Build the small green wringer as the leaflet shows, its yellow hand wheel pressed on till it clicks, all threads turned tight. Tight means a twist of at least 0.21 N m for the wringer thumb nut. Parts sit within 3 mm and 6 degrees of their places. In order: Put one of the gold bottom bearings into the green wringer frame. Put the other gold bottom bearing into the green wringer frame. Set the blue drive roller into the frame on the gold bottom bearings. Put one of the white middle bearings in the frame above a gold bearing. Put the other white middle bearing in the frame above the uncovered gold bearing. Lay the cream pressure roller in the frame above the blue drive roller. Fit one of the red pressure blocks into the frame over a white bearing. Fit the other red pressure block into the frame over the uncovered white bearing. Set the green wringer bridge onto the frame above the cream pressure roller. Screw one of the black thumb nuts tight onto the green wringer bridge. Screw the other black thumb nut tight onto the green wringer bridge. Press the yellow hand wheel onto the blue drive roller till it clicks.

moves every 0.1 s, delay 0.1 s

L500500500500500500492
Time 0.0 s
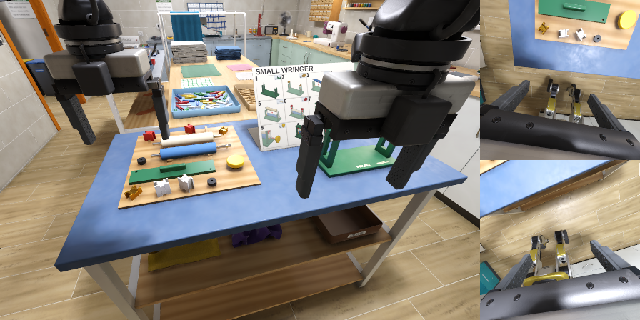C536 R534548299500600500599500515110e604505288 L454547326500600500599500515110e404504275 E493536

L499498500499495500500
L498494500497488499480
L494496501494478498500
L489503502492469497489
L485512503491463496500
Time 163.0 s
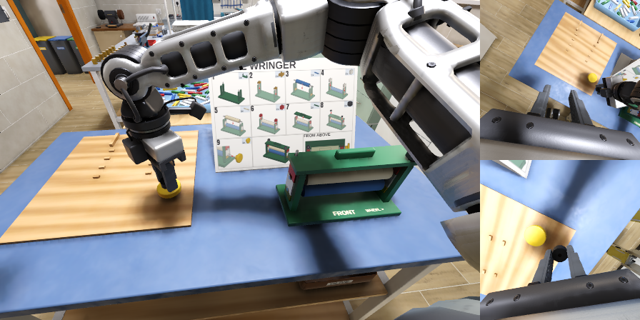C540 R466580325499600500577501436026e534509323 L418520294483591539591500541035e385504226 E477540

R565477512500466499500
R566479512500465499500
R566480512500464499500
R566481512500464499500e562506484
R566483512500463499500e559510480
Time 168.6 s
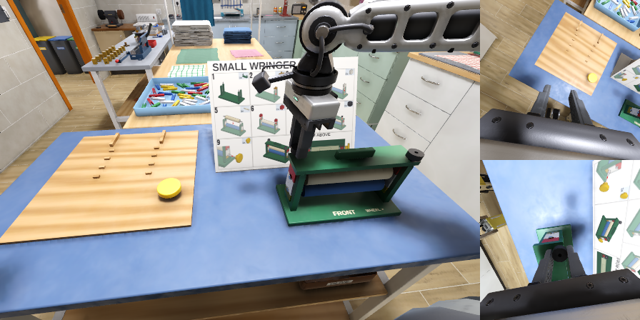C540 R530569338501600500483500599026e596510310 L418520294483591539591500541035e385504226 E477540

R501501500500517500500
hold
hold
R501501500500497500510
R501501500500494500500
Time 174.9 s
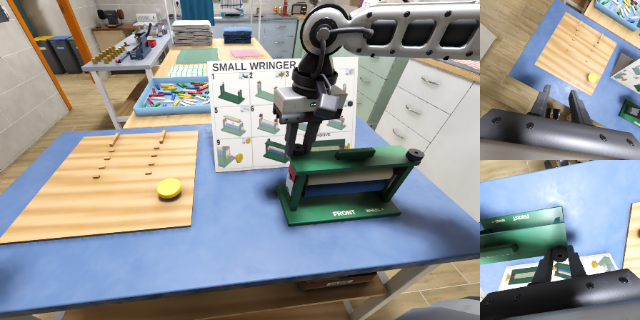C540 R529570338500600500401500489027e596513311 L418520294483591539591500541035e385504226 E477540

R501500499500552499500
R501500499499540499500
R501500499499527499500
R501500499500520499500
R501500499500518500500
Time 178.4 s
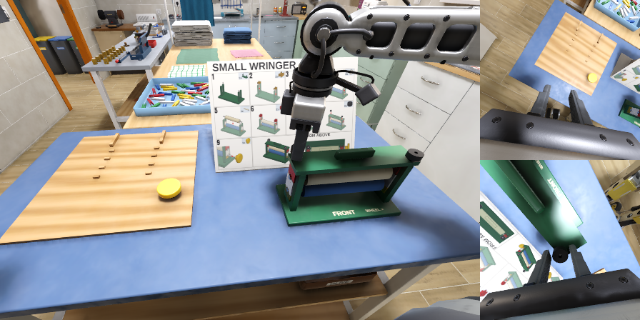C540 R530570338500600500483500402036e597516312 L418520294483591539591500541035e385504226 E477540

R500500500500444500500
R499500500500443500500
R500500500500444500500
R500500501500444500500e500500500
R500500500500444500500
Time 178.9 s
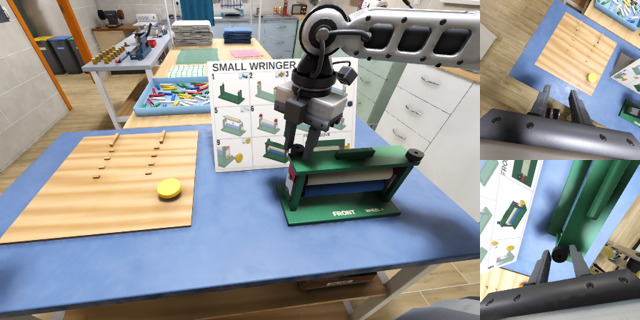C540 R530570338501600500576500434036e597518312 L418520294483591539591500541035e385504226 E477540

R500500500499444500500
R500500500499444500500
R500500500500444500500e501502500
R500500499500444500500
R500500500500446500500
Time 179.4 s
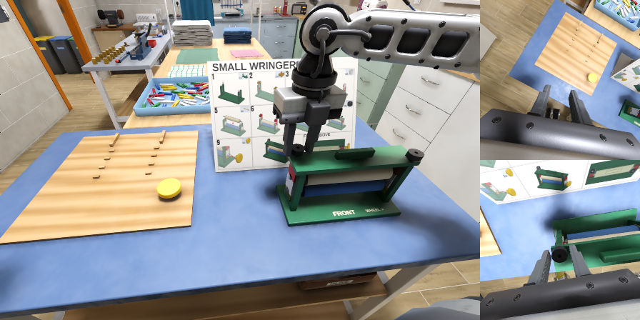C540 R530570338501600500595499531036e597519312 L418520294483591539591500541035e385504226 E477540

R500500500499455500500
R501500500499467500500
R500500500500482500500e501498499
hold
hold
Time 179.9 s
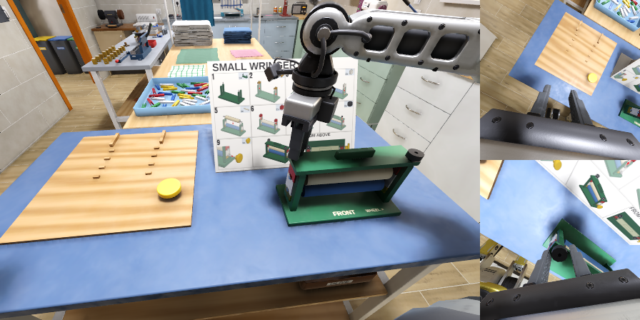C540 R530570338500600500552500585036e597520313 L418520294483591539591500541035e385504226 E477540

R500500500500500500477
hold
hold
hold
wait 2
R500500500500512500500
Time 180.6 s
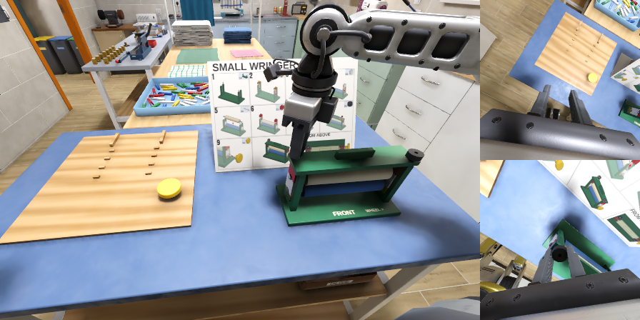C540 R530570338500600500552500586026e597520313 L418520294483591539591500541035e385504226 E477540

R500500500500525500500
R500500500500539500500
R501500501500550500500e500497499
R501500501500555500500
R501500501500556499500
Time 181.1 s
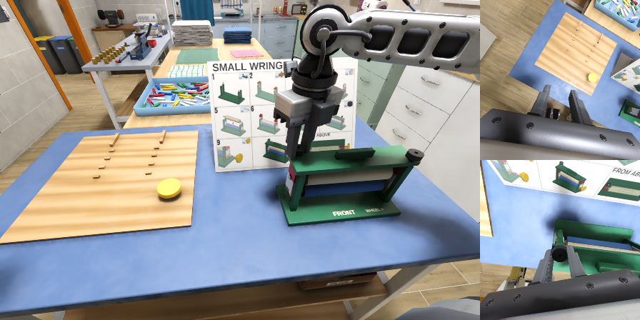C540 R530570338500600500592500539026e597519313 L418520294483591539591500541035e385504226 E477540

R501500501500556499500e500496499
R501500501501557499500
R501500501501557499500
R502500501500556499500e500496499
R502500501500556499500
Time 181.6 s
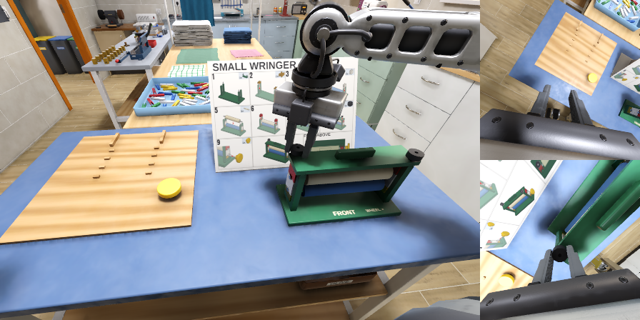C540 R529570338500600500581500441026e597518312 L418520294483591539591500541035e385504226 E477540

R502500501500556499500
R502500500500556499500e500496499
R502500500500556499500
R502500500500556499500
R502500500500557499500e499495499
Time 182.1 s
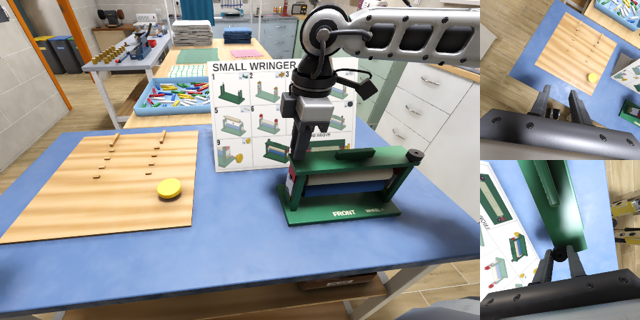C540 R529570338500600500491500400026e597516312 L418520294483591539591500541035e385504226 E477540

R502500500500557499500
R502500499500556499500
R502500499500556499500e499495499
R502500499500556499500
R502500499500556499500
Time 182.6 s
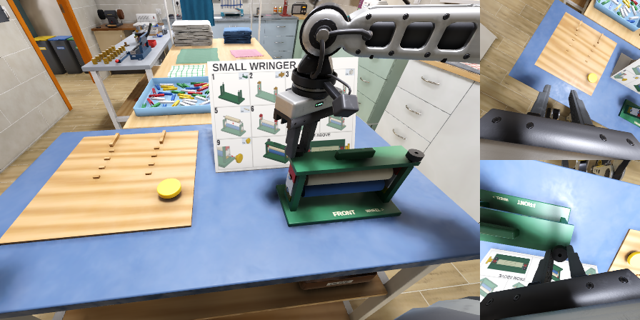C540 R529570338500600500410500456026e596514311 L418520294483591539591500541035e385504226 E477540

R502500499500556499500e499496499
R501500499500556499500
R501500499500556499500
R501500499500556500500e499494498
R501500499500556500500
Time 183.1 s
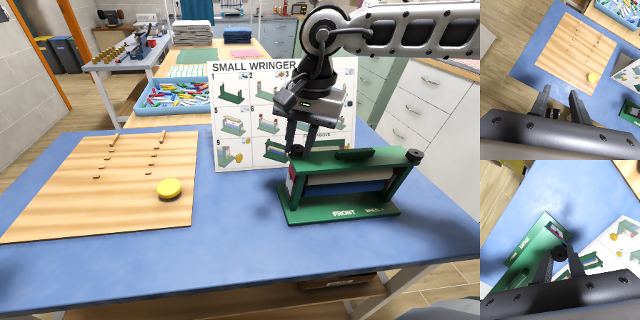C540 R530570338500600500416500554026e596513311 L418520294483591539591500541035e385504226 E477540

R501500499500556500500
R501500499500554500500e498494499
R500500499500545500500
R500500500500533500500
R500500500500518500500
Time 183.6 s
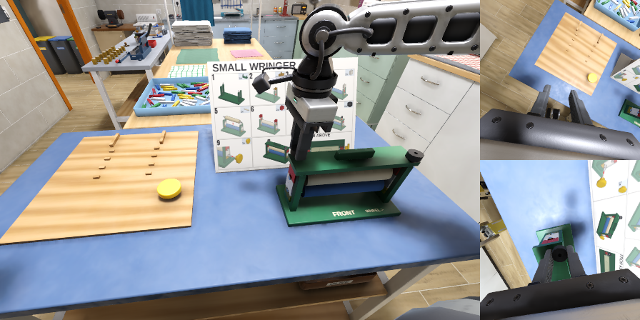C540 R530570338500600500492500600026e596510310 L418520294483591539591500541035e385504226 E477540

hold
hold
R500500500500497500510
R500500500500493500500
R500500500500487500500
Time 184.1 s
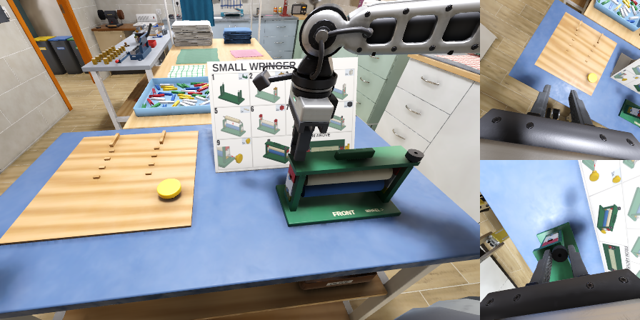C540 R530570338500600500500500600036e596510310 L418520294483591539591500541035e385504226 E477540

R500500500500480500500
R500500500500466500500
R500500500500453500500e500501500
R500500500499446500500
R500499500500444500500
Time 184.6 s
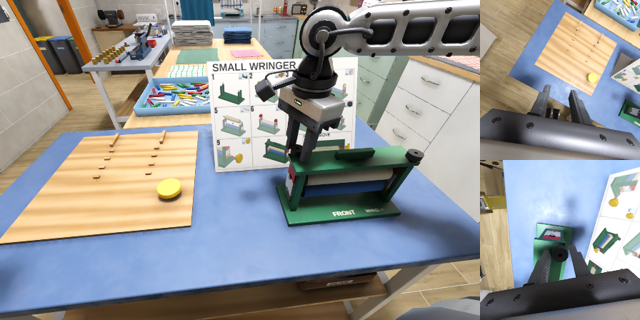C540 R530570338500600500444500583036e596511310 L418520294483591539591500541035e385504226 E477540

R500500500500444500500
R500500500500445500500
R500500500500445500500e500503501
R500500500500444500500
R500500500500444500500
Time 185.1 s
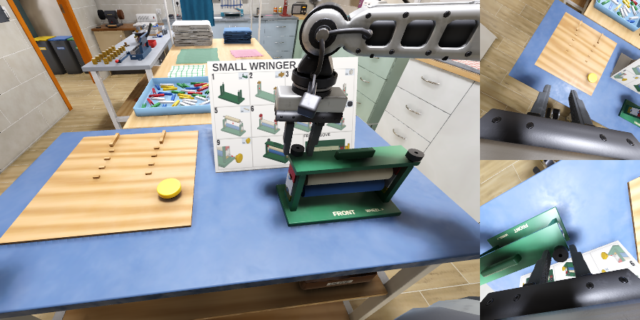C540 R530570338501600500400501496036e596513311 L418520294483591539591500541035e385504226 E477540

R500500500499445500500e500502501
R500500500499445500500
R500500500500445500500
R500501500500444500500
R500500500500444500500e501502500
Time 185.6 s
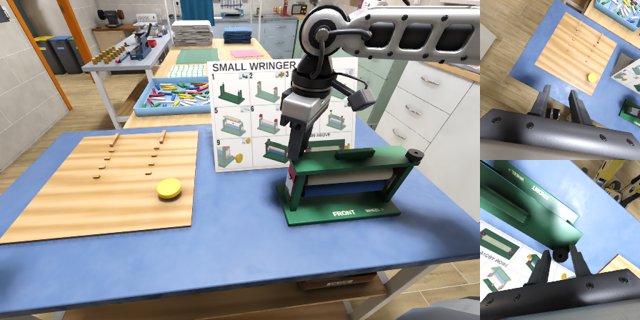C540 R530570338501600500451500413036e596515312 L418520294483591539591500541035e385504226 E477540

R500500500499445500500
R500500500499447500500
R500500500500456501500
R500500500500467501500e501500499
R500500500500482500500
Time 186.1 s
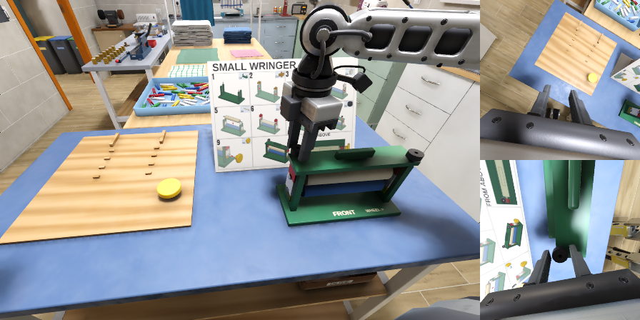C540 R530570338500600500539500408036e597517312 L418520294483591539591500541035e385504226 E477540

hold
R500500500
R500500500500500500477
hold
hold
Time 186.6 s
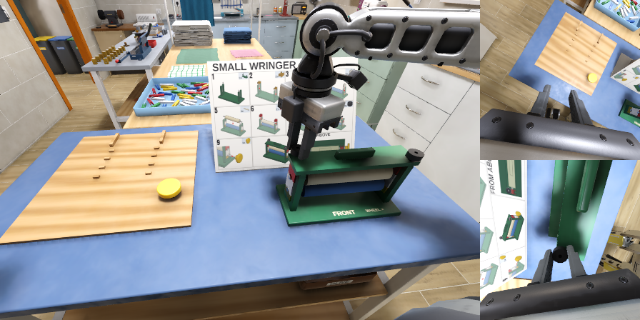C540 R530570338500600500548500412027e597517312 L418520294483591539591500541035e385504226 E477540

hold
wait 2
R500500499500511500500
R500500499500523500500
R500500499500537500500
R500500500500547500500
